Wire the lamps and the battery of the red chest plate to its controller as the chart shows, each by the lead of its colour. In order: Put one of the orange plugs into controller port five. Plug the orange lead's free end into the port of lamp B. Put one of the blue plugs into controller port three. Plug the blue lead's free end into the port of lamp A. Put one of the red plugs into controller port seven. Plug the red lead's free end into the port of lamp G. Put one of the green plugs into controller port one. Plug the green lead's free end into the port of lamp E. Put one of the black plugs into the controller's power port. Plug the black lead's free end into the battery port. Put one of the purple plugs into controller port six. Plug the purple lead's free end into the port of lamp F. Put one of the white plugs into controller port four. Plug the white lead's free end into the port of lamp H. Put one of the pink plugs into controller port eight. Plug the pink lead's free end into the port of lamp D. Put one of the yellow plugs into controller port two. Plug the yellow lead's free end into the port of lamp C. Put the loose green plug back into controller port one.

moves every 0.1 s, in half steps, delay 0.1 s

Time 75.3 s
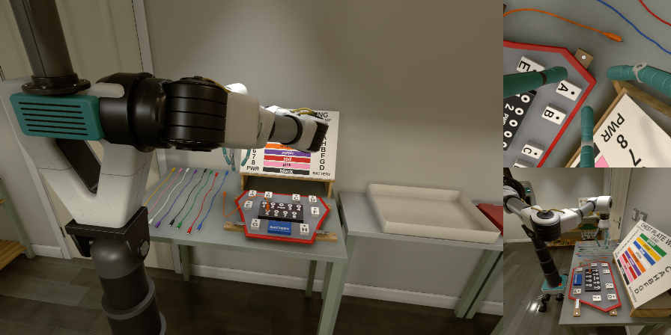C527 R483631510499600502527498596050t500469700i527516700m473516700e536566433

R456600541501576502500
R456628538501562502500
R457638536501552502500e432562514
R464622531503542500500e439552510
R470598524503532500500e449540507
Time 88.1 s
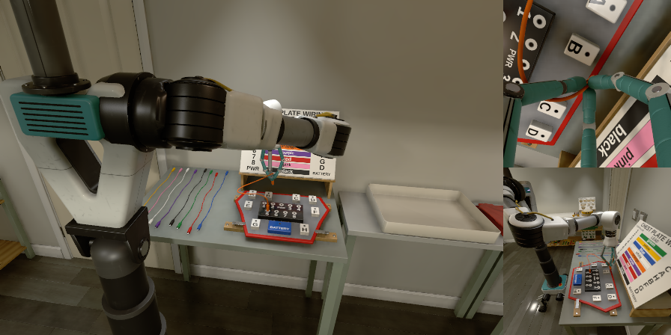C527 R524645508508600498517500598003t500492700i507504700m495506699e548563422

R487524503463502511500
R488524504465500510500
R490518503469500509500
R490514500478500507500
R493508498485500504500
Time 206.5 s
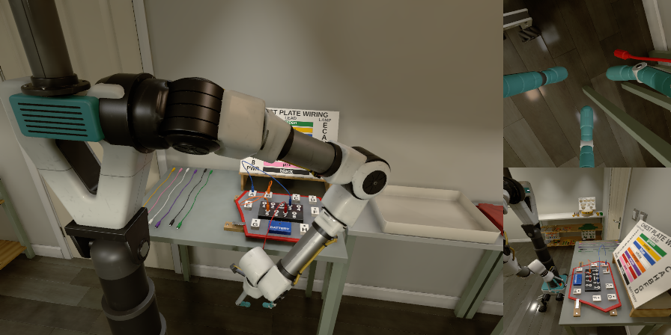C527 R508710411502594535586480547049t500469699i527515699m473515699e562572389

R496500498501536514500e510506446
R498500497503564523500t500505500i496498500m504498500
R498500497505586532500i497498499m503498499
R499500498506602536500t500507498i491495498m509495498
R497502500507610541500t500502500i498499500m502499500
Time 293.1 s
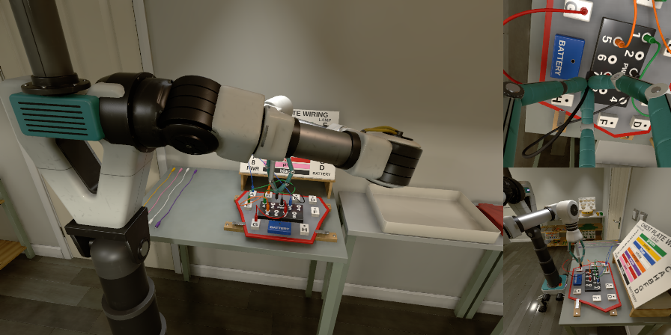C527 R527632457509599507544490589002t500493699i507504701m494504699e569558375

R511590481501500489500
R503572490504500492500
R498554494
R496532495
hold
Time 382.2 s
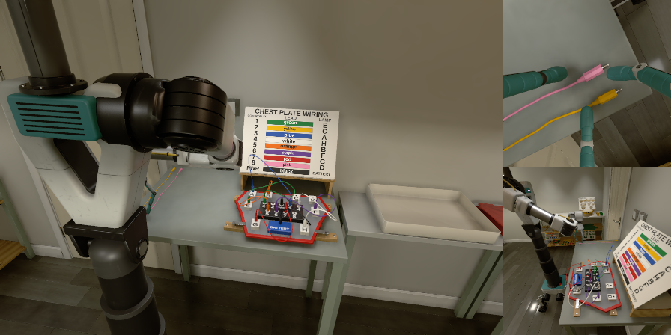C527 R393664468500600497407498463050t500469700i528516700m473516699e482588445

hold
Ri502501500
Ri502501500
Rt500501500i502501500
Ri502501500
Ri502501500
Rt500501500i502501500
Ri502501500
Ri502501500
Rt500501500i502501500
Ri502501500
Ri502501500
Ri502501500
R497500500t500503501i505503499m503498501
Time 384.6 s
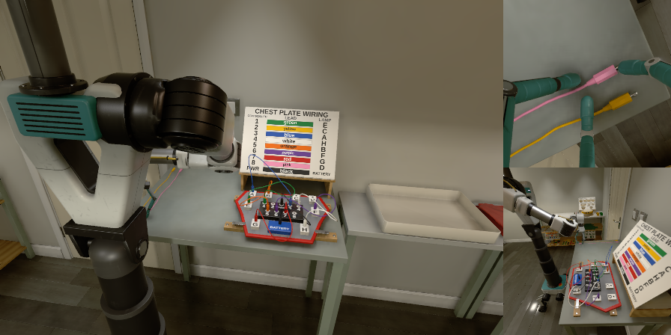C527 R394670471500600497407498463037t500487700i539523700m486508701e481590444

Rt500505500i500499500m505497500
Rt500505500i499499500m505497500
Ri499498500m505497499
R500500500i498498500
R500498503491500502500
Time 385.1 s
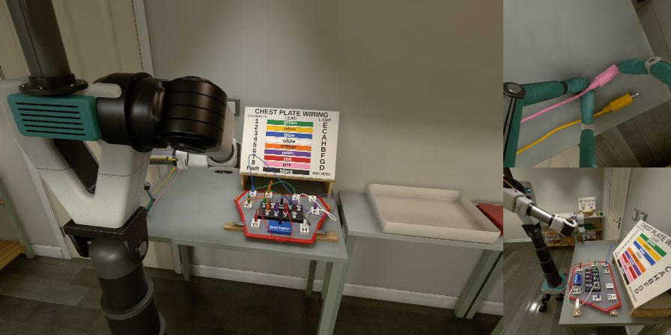C527 R394671471499600497407498463026t500494700i539522700m494504700e480590444

R501494504481500502500i497499500
R499490508470500504500
R499486511461500506500i499501500
R499482511454500506500i501501500
R499480511449500507500i502501500
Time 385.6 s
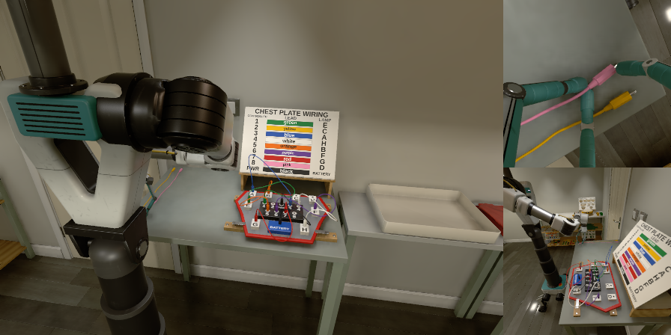C527 R394669471497597477407489464025t500494700i537522700m494504700e477588445

R499480511449500507500
R497480510455500508500
R497484505468500505500
R497490500483500504500
hold
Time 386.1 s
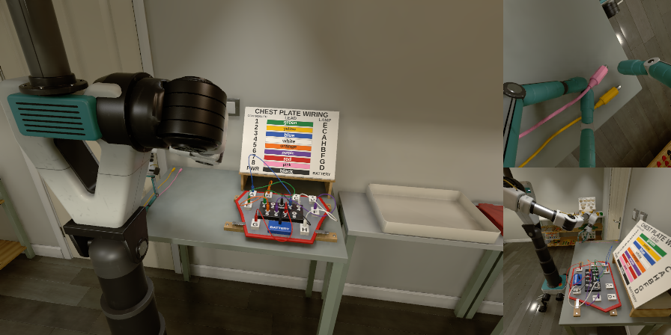C527 R394666472493587451408475469026t500494700i538522700m494504700e467584447

hold
hold
R499498498
Ri494496500
Ri497498502
Ri497498502
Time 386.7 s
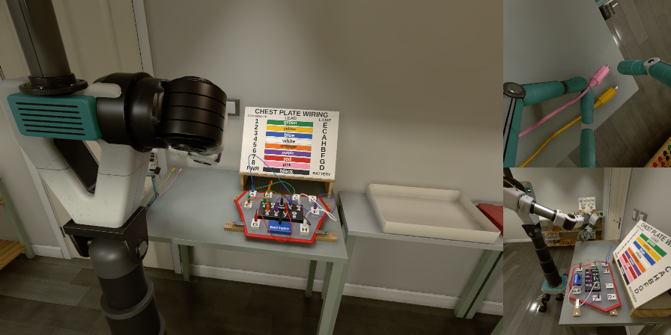C527 R394665472493587451408475469024t500494700i536520700m494504700e467584447

Ri497498502
Ri495497501
Ri494497500
Ri494497500
Ri494497500
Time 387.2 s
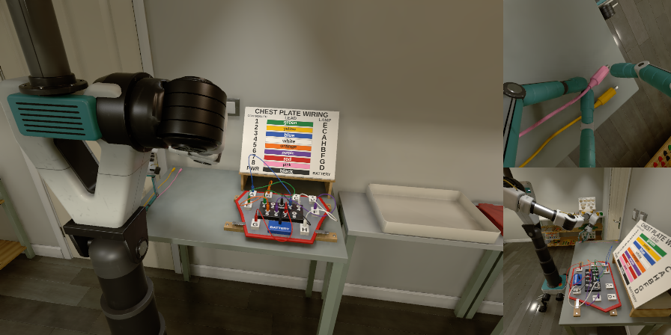C527 R394665472493587451408475469019t500494700i529517702m494504700e467584447

Ri494497500
Ri494497500
Ri494496500
Ri494496500
Ri494496499
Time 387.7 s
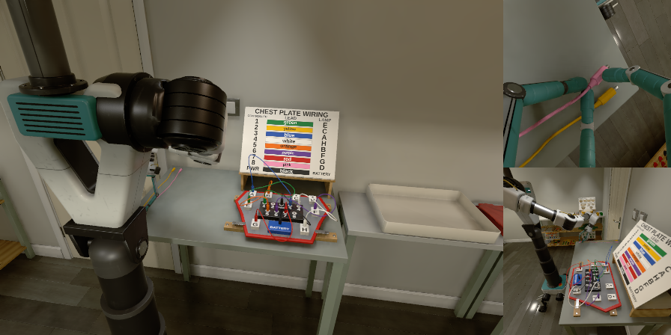C527 R394665472493587451408475469012t500494700i520512702m494504700e467584447

Ri493496499
Ri493496499
Rt500500499i494497499
Ri494497499
Ri494497499
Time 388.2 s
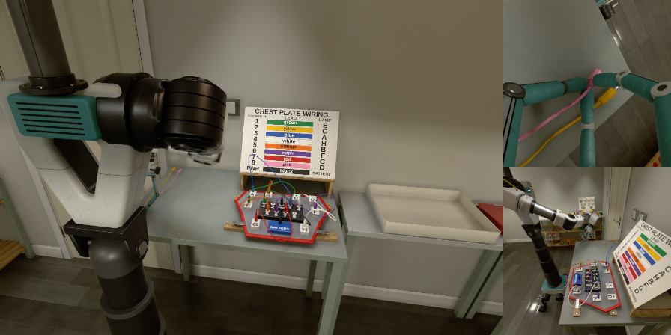C527 R394665472493587451408475469005t500493700i511506701m494504700e467584447

Ri494496498
Rt500501500i493496497m503499499
Ri492495497m504499499
Rt500503500m505499499
Rm506500498
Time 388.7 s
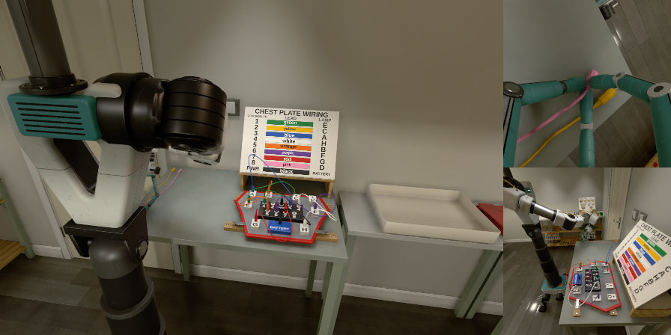C527 R394665472493587451408475469003t500493700i508504700m493503700e467584447

R499498498t500503500i493497498
R499490498m507501498
R502480499t500503498
R519464498501498502500t500502498e534486511
R542450498504492502500t500500499
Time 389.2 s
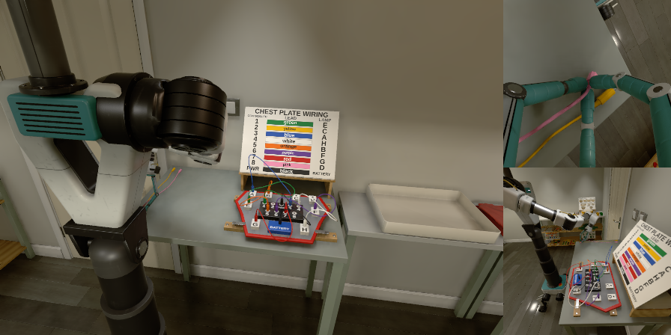C527 R394664472493587451408475469003t500494700i508505701m494504700e468583447

R579440496508486507500m506499498
R613436494510480510500
R639434494513476510500
R654434495514472512500
R657432495514470512500
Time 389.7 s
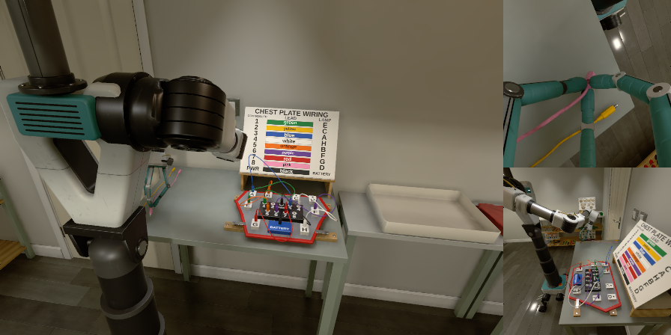C527 R413653472494590456414473457003t500493699i508505701m494504700e494581447

R660434495514470512500e653460470
R659432494513470510500e651432472
R659434494515470509500e648424464
R656434493513470507500e639426453
R656434493513470507500
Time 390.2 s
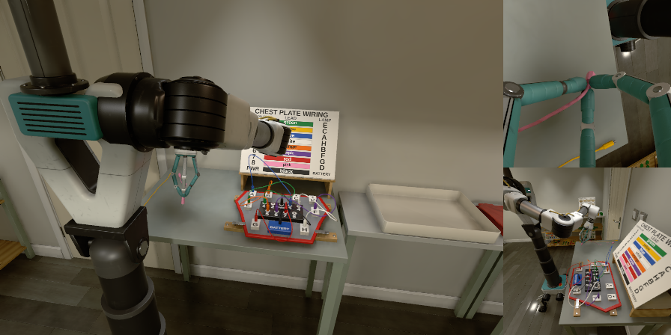C527 R445640472494594465426473438003t500493699i508505701m494504700e525569440

R657436495513468507500
R659440494513468507500
R661450494513468507500
R666462493516468508500
R667474495516466508500
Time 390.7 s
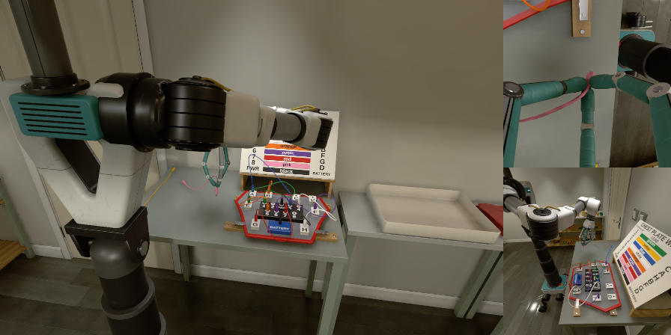C527 R477629472495596474443476421003t500493699i508504701m494504700e548560424

R669484493516466508500
R670488495516466508500
R671490494515466506500e570460388
R671490494517464505500
R669490493517464505500
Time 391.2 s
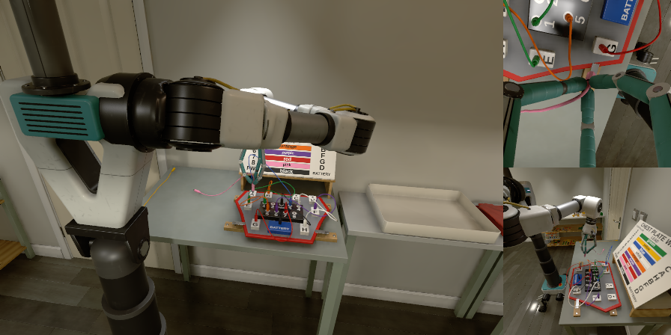C527 R511627472494598483464482408003t500493699i508504701m494504700e563553403

R661498494517466505500
R649510494514470504500
R619538495508478507500
R583568498502486506500
R548586500498492507500
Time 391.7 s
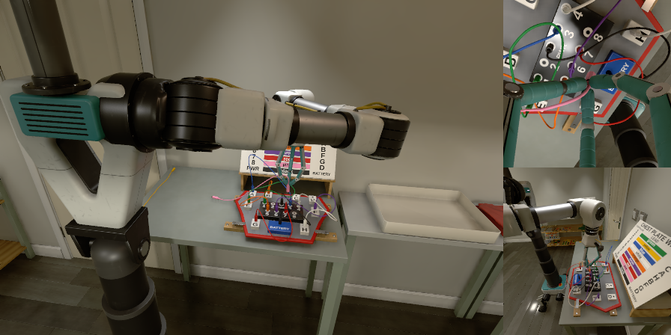C527 R540630471492599491484489402003t500493699i508504701m494504700e568550389

R526590500497496505500
R510576500495498504500
R504558499497500502500
R500534500
R499516498
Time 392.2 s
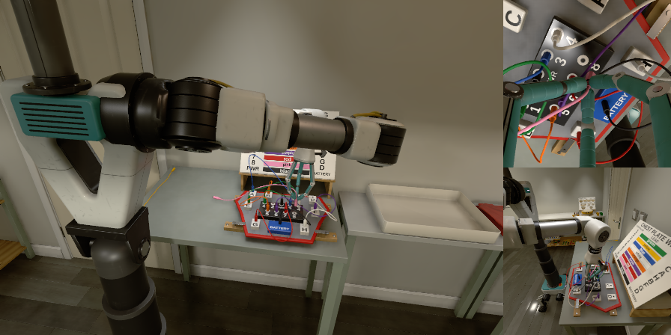C527 R545645471489599487487486402003t500493699i508504701m494504700e567555391

hold
hold
hold
hold
hold
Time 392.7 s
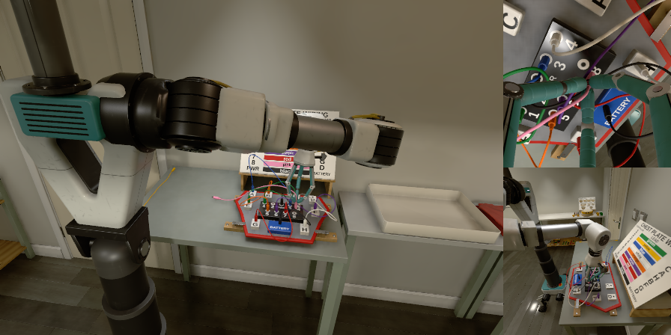C527 R545647471489599487487486402003t500493699i508504701m494504700e567555391

hold
R496494498
hold
hold
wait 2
R496504495512500498500
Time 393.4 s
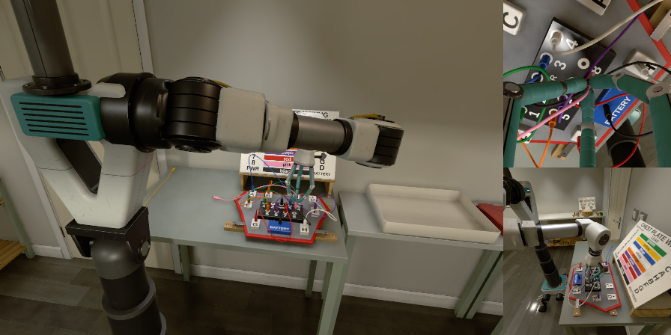C527 R545646471489599487487486402003t500493699i508504701m494504700e567555391

R495510494523500494500
R494516489533502494500
R491514489535502493500
R494510492527500496500
R493504495516500498500
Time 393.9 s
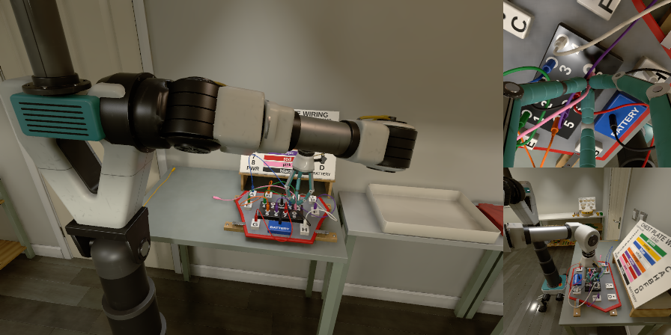C527 R545649471493600505486504401003t500493699i508504701m494504700e570553381

hold
hold
hold
hold
R499498498501500502500
R502498499
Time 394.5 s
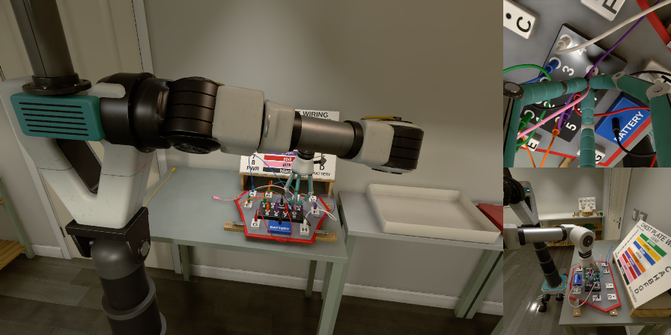C527 R544650472493599508486507401003t500493699i508504701m494504700e570552379

R502502499502500503500
R500506497
R498510497500500500500
R493510498498500497500
R492510499492500493500
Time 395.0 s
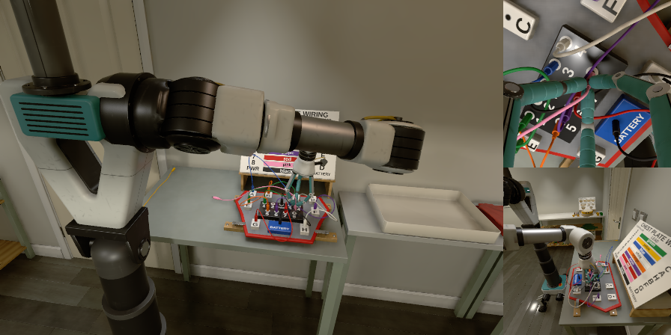C527 R545651472492599509486508401003t500493699i508504701m494504700e570552379

R493508501488500489500
R494508502486500486500
R494506502486500486500
hold
hold
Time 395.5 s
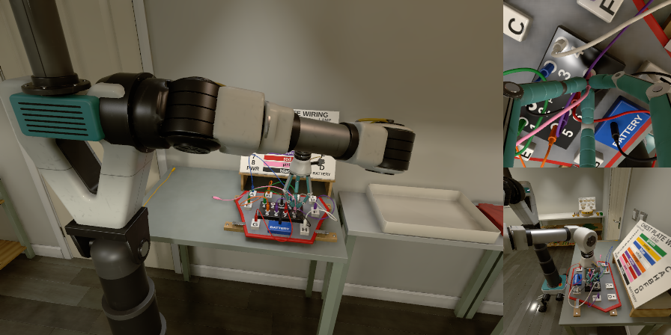C527 R545652472499600502486502401003t500493699i508504700m495504699e568556385

hold
hold
hold
R495504497
R495506497
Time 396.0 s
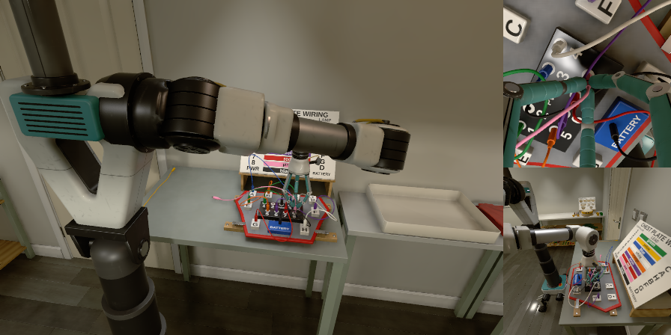C527 R545652472501600500486501401003t500493699i508504700m495504699e568556386

R493510495
R496512495
R496514495
R496514495
R496516495m505499499
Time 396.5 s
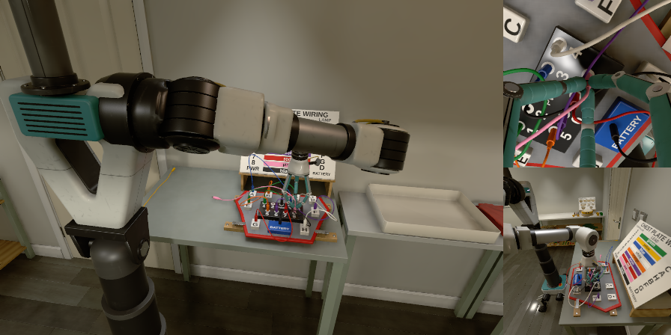C527 R544653472501600501486501401003t500492699i508503700m495504699e568556386

R496518495t500503500
R498520494
R498520494i496499500
Rt500503500i496499499
Rt500504499m504498498
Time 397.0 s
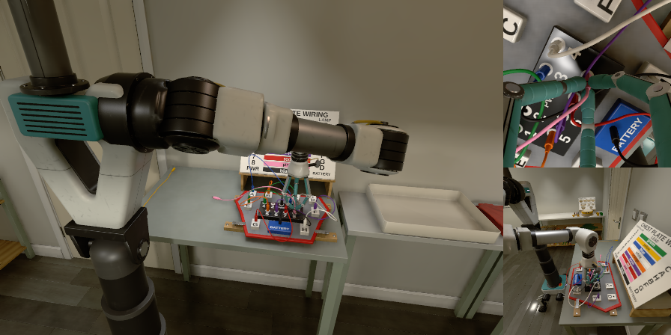C527 R544655471501600501486501401003t500492700i508504700m495505699e568557386

R496510495
R498506497
R498504497
R498500497
hold
hold
